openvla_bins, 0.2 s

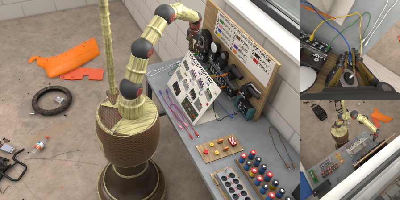R 310 -366 2150, 6 59 80, -86 -38 34, 12. Base. Camera 1483, 1 -69 -72

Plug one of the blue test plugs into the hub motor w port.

132 131 156 127 159 158 13 128 128 128
